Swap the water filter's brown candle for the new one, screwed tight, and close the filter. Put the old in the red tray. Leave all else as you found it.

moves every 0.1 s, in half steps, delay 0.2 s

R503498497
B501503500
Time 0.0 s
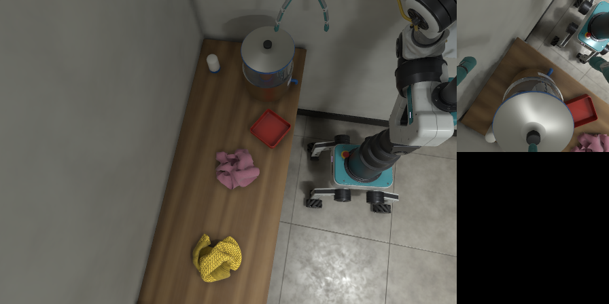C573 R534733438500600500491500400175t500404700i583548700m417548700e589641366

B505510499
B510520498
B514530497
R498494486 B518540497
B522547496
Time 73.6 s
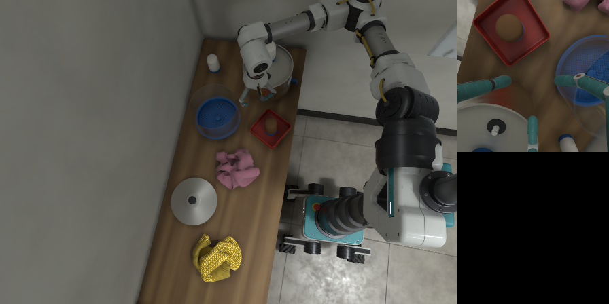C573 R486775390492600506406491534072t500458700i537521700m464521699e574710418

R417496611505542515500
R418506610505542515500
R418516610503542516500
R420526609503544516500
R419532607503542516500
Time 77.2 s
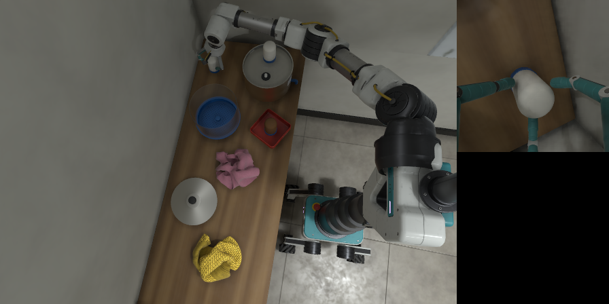C573 R443804445478596519453472584055t500466700i529517700m470517700e545726404

Ri499499500m505497500
Rt500502499i498498499m502499499
Rt500510498i489494497m509495497
Rt500517496i480489494m517490494
R503494497t500521494i475486491m523487492
R503478497t500519495i476485492m523487492
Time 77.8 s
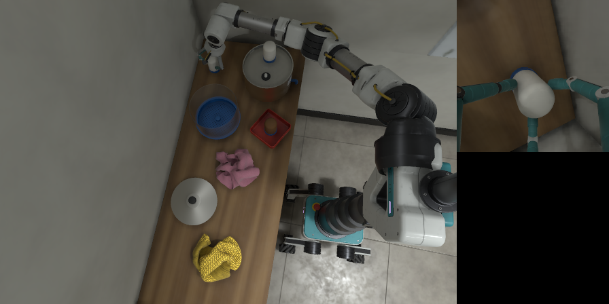C573 R443804445478596519453472584048t500469699i526515700m475515699e545726404

R506456495501498502500m524487492
R517426490500494500500
R533404481500488500500
R551392472499482498500
R567388463499478498500
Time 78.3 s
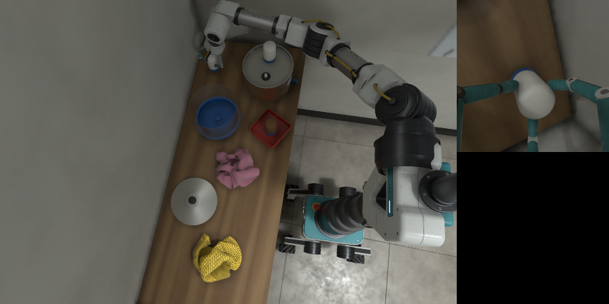C573 R444797445477596519452472583046t500471699i525515699m475515699e549723407

R576388459499474498500
R581388456499472498500
R583390455497472499500e583446537
R587394454497470499500
R594404450497470499500
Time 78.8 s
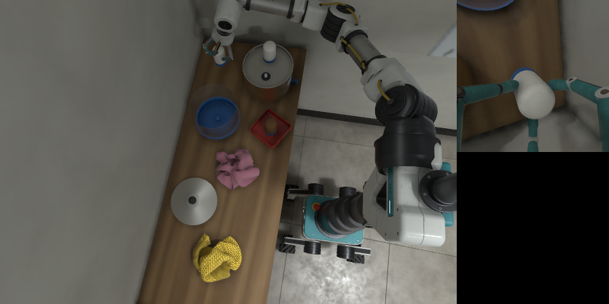C573 R457776437475596516439472574046t500471699i525515699m475515699e566713416

R601418447499470498500
R611440440499470498500
R615462434499470498500e617310510
R620478432499470498500e606290491
R622490431498472501500e597300471
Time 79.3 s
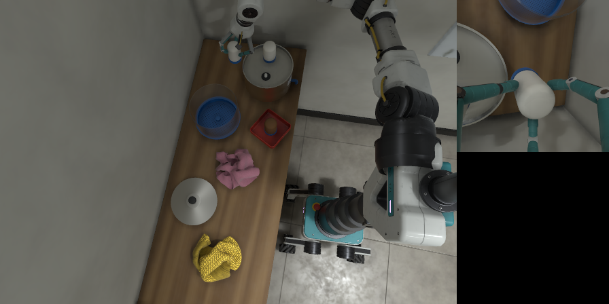C573 R476760427473596510425472560046t500471699i525515699m475515699e588690422

R617506438496476502500
R606522447496480502500
R576536463496486502500
R543540478497490499500
R519532489
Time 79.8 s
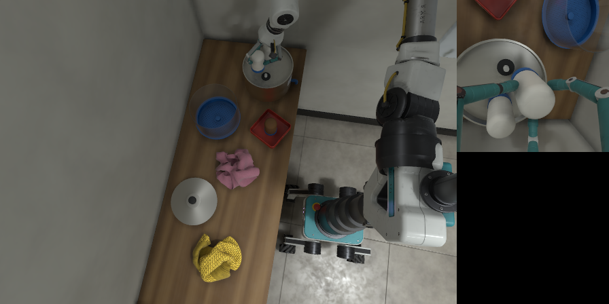C573 R498761414471595505416471545046t500471699i525515699m475515699e604659416

hold
hold
R503498497
hold
hold
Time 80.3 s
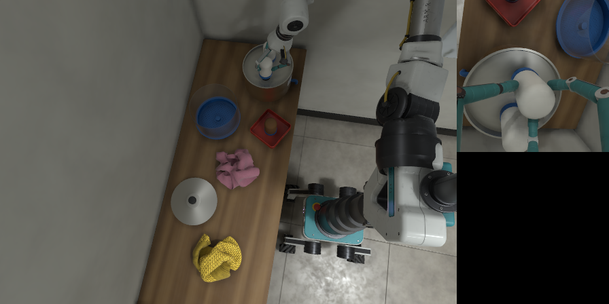C573 R502766413471596503414472543046t500471699i525515699m475515699e604659416

hold
R501504497
R501512497
R501518497
R501520497
R501518497
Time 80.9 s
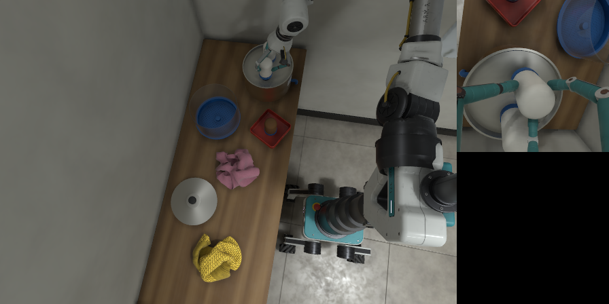C573 R502768413471596503414473543046t500471699i525515699m475515699e604660416

R501516497
R501510497
Rt500517496i476486492m525488492
hold
hold
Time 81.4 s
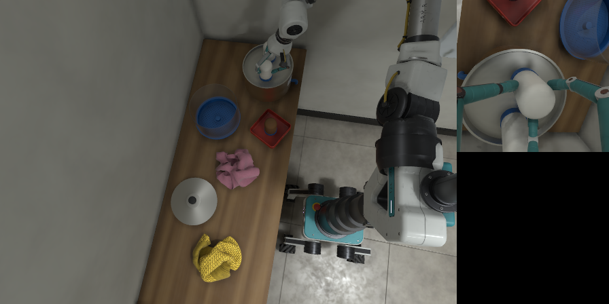C573 R502771413471596503414472543046t500471699i526515700m475515699e603662417

R500502496501530502500
R501502493501558502500
R499500489501582502500
R498500490500590500500i474487492m523486492
R496500491500594500500
R496500491501596502500
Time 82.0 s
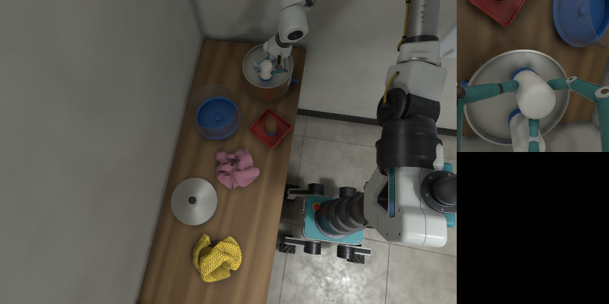C573 R502771413473596512431472566046t500471699i526515700m476516699e600663418

R496500491501596502500
R494500492501596502500
R495500494501596502500
R493500494500596500500
R493500494500596500500
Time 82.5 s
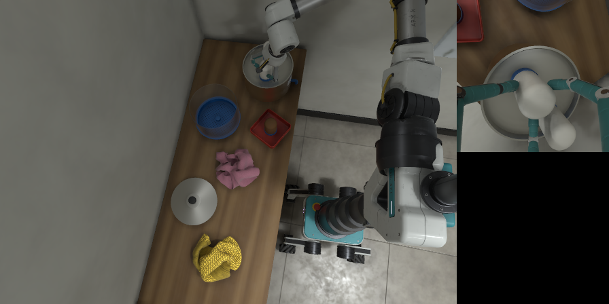C573 R502771412486596525485473595046t500471699i526515700m476515699e593680422

R493500494502596499500
R494500496503596501500
R492500497503596501500
R493498499502596499500e445564486
R493498499502590499500e451538489
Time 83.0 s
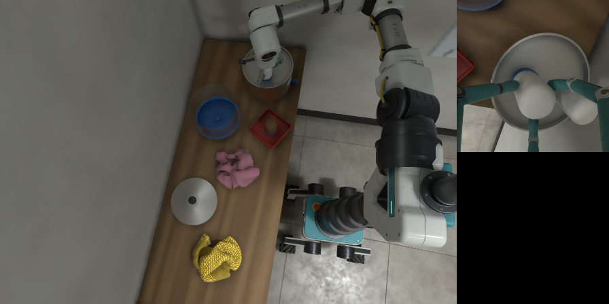C573 R502771412504596529546473584046t500471699i526515700m476515699e581703421

R497498497502566499500
R498498496
hold
hold
hold
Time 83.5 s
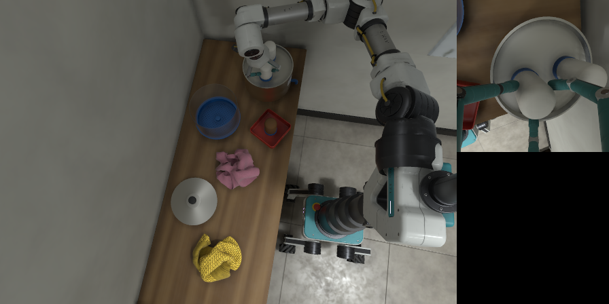C573 R501771412517596524580472554046t500471699i526516700m476516699e574708419

hold
R501500497t500508499i487493497m512492497
R501500497500498500500t500499500i499500500m500500501
Ri501500500m499500500
R501500497497492499500t500498500i501500500m499500500
R502498499491468495500t500498500i501500500m499500499
R504496500485440491500t500497500i502501500m498501500
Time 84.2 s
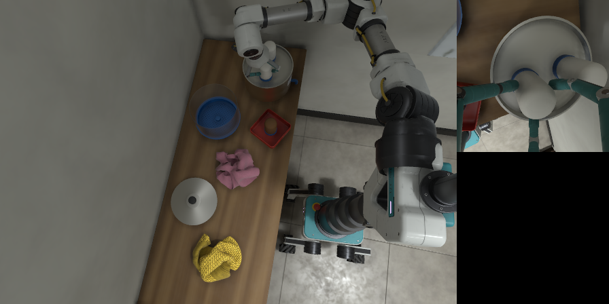C573 R501772412517596524580472554050t500470699i528517700m474517700e574708419

R504492500479414488500t500491500i507504499m492504499
R504492500474398488500m491505500
R503492501472388487500i505502500m494503500
R503492503473384488500
R505494502473382490500t500499501m500499500
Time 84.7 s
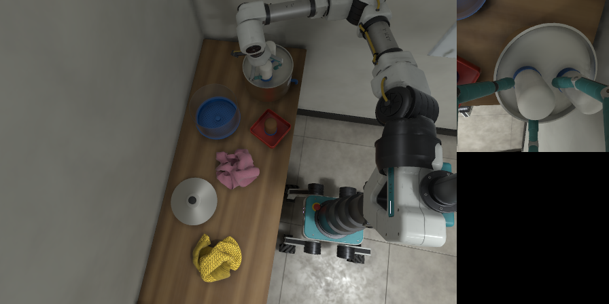C573 R501771412513597519543477587067t500461699i534521699m465521699e579703420

R505494502475380494500
R505494502478380495500
R505492502479380498500
R503492501480380500500
R503492501481380502500
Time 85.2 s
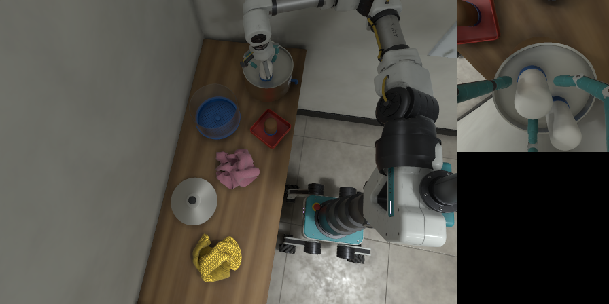C573 R501771413507599510463493593069t500460700i535520700m465520699e585695422

R503494501485388505500
R504494500487402506500
R503494501493432503500
R502496499496462502500
R501498497
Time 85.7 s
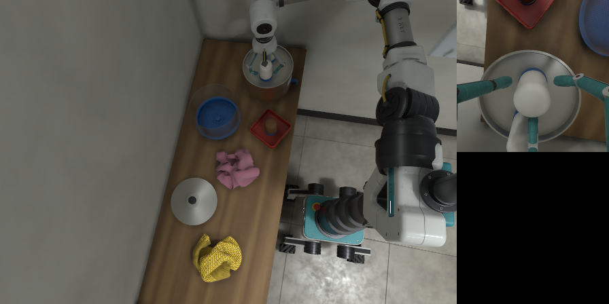C573 R501770413500600501409500541069t500460700i535520700m465520699e590687422

hold
hold
hold
Rt500505500i495497500m504498500
hold
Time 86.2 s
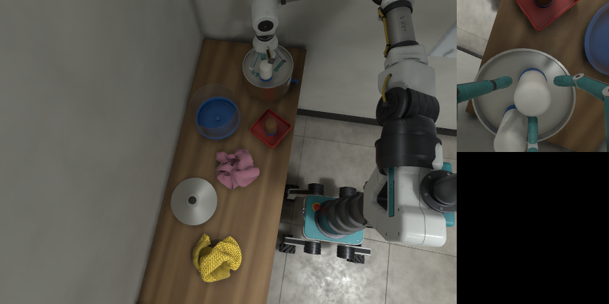C573 R501770413500600500405500531069t500460700i535520700m465520699e590687422

Rt500505500i495497500m504498500
Rt500506500i495497500m504498500
Ri495497500m504498500
Rt500506500i495497500m504497500
Rt500501500i495497500m504497500
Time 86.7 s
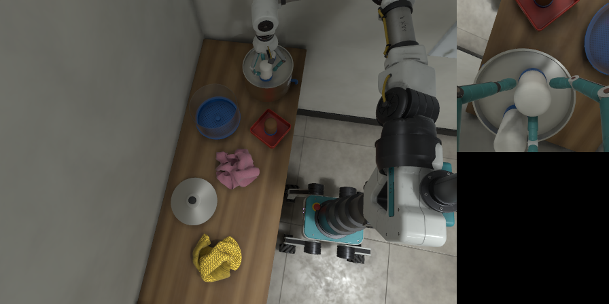C573 R501770413500600501405500531053t500468700i528516700m470517699e590687422

Ri499499500m504497500
Rm504498500
Rt500505499i494497498m504498499
Rt500513496i483491495m513493496
Rt500521494i474485491m523487492
R501496497500526500500t500523494i472483490m526485491
R501496497500574500500
R501496497500616500500t500521494i472483490
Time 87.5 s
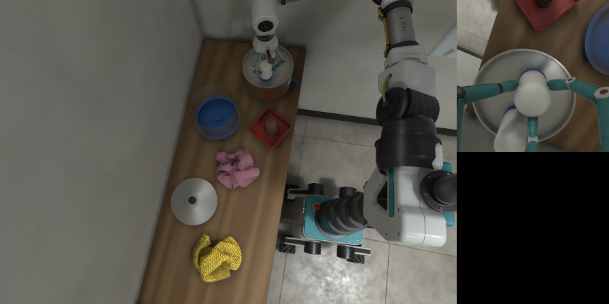C573 R502770413500600500405500531045t500471699i525515699m475514699e590687422

R500496496501642502500
R500496496501652502500
R501496497501656502500
R501496497498658501500
R501496497498658501500
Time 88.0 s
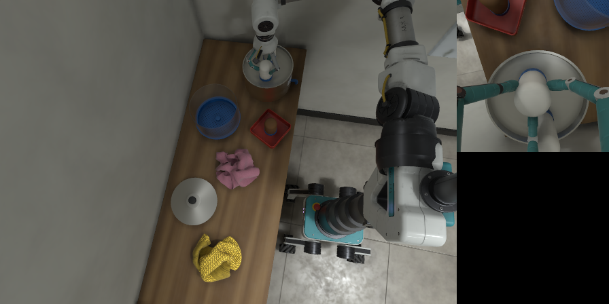C573 R502770413500600501459499591044t500471699i524515699m475514699e590687422

R501496497500660500500
R501496497501658502500
R501496497501658502500
R501496497501658502500
R501496497500658500500
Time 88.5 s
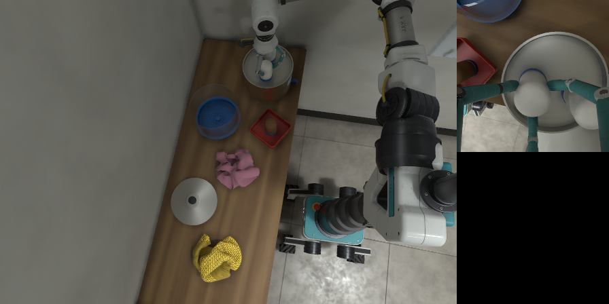C573 R502770413500600500562500578044t500471699i524515700m475514699e590687422

R501496497500658500500
R501496497500660500500
R501496497501660502500i473482490
R501496497501658502500
R501496497501658502500
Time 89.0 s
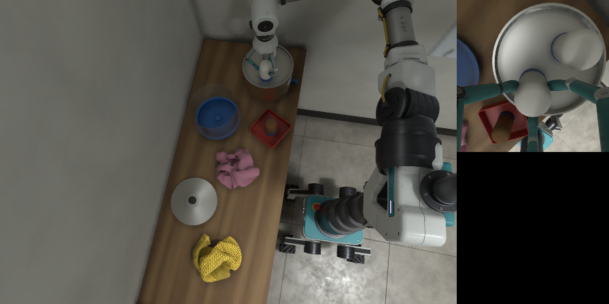C573 R502770413500600500598500480044t500471699i524515700m475514699e590687422

R501496497501658502500
R501496497500658500500
R501496497500658500500
R501496497500658500500
R501496497501658502500
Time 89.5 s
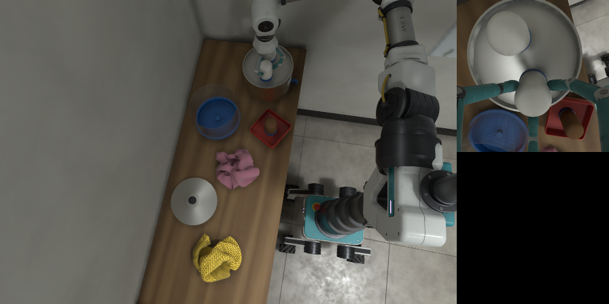C573 R501770413500600500527500404044t500471699i525515700m476515699e590687422

R501496497501658502500
R501496497501658502500
R501496497500658500500
R501496497500632500500
R501496497500586500500
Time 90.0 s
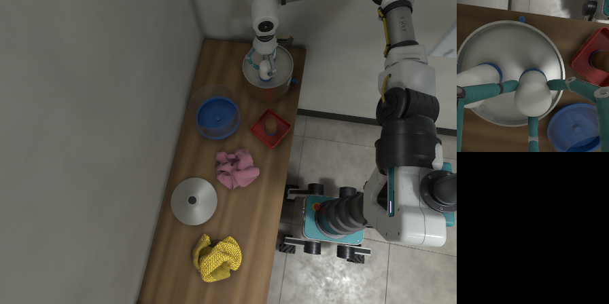C573 R501771413500600500427500432044t500471699i525514700m476514699e590687422

hold
hold
hold
hold
hold
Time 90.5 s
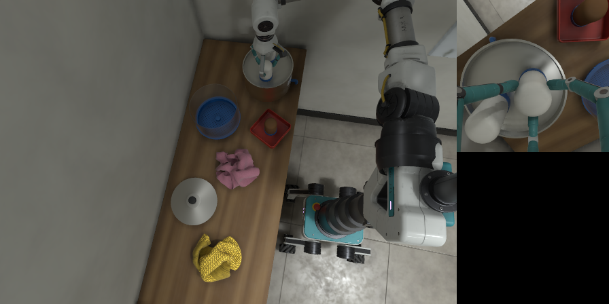C573 R502771413500600500404500474044t500471699i525514700m476514699e590687422

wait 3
R500494496
hold
hold
Rt500516496i479487493m519488493
Rt500505499i493495498m506496498
R500494496500496500500t500499500i501500500m500501500
R503494497500484500500t500499500i501501500m499501500
R503496497500444500500t500499500i502501500m499501500
R503496497500398500500t500499500i502501500m498501500
R503498497500364500500t500497500i503501500m497502500
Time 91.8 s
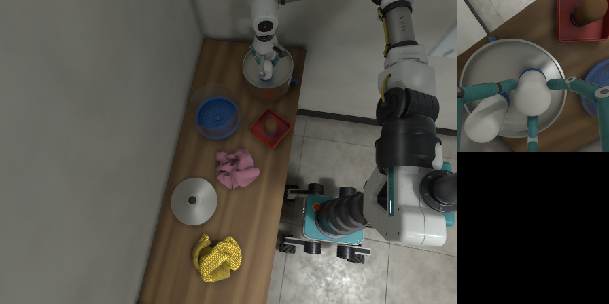C573 R501770413500600500405500469049t500468699i526515700m474515699e590687422

R501498497502348499500m498502500
R501498497502342499500t500499500i502502500
R501498497502340499500m499501500
R501498497500340500500i501501500
R503496497500340500500t500499500
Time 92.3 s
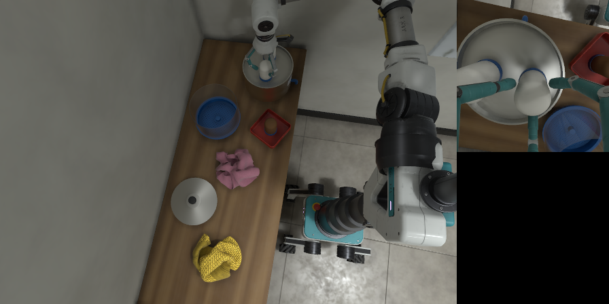C573 R501770413500600500469500405055t500466699i530517700m471517699e590687422

R503496497500340500500
R503496497500340500500
R501498497502340499500
R501498497502340499500
R501498497500340500500
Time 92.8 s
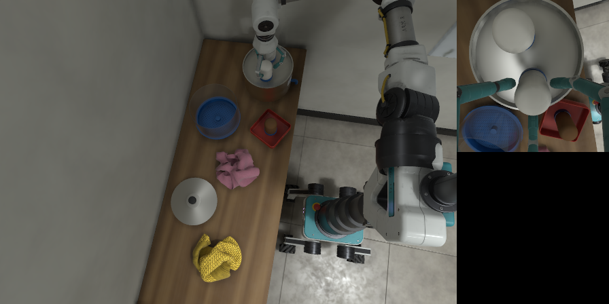C573 R502770413500600500572500430057t500465699i530518700m470517699e590687422

R502498495500340500500
R503498497500340500500
R501496497500340500500
R501496497500340500500
R501496497500340500500
